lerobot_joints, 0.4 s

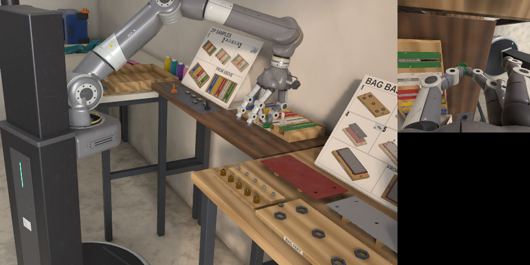R joints 17 45 -49 73 -2 100 107, 480 -443 928, -12 6 -99, -92 36 14, 0, tips 0 -10 175, 30 95 177, 0 9 178, -30 95 176. Torso joints 620. Camera -727 -1152 1406, 72 59 -37, 65 -76 5
{"j1.pos": 17.2, "j2.pos": 45.0, "j3.pos": -49.0, "j4.pos": 72.6, "j5.pos": -2.4, "j6.pos": 99.5, "j7.pos": 106.6, "grip.pos": 0, "thumb_x.pos": 0.0, "thumb_y.pos": -9.9, "thumb_z.pos": 174.7, "index_x.pos": 30.3, "index_y.pos": 94.6, "index_z.pos": 176.6, "middle_x.pos": 0.0, "middle_y.pos": 8.6, "middle_z.pos": 177.6, "ring_x.pos": -30.3, "ring_y.pos": 95.3, "ring_z.pos": 176.3, "t1.pos": 619.8}

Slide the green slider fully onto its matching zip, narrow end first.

{"j1.pos": 21.0, "j2.pos": 50.4, "j3.pos": -47.6, "j4.pos": 63.9, "j5.pos": -1.7, "j6.pos": 102.5, "j7.pos": 106.6, "grip.pos": 0, "thumb_x.pos": 0.0, "thumb_y.pos": 9.0, "thumb_z.pos": 164.5, "index_x.pos": 30.3, "index_y.pos": 94.2, "index_z.pos": 176.8, "middle_x.pos": 0.0, "middle_y.pos": -24.4, "middle_z.pos": 157.9, "ring_x.pos": -30.3, "ring_y.pos": 95.7, "ring_z.pos": 176.2, "t1.pos": 619.8}
